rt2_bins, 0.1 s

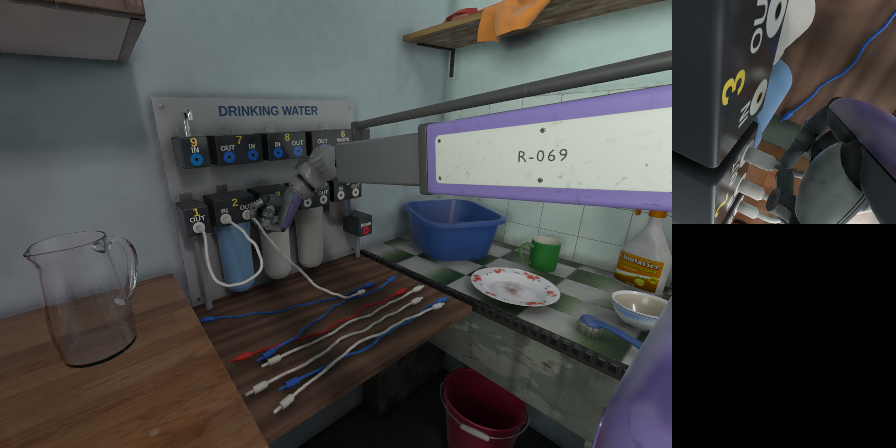R 832 116 250, 40 91 -7, 2 -9 -100, 0, tips 17 39 103, 19 55 103, 7 32 72, -8 29 66, -17 31 58. Base. Camera 128 370 462, 77 -56 -31, -60 -80 -3

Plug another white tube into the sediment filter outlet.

0 128 128 128 128 128 128 241 128 125 129 128 130 129 128 129 127 128 130 130 128 129 128 128 128 128
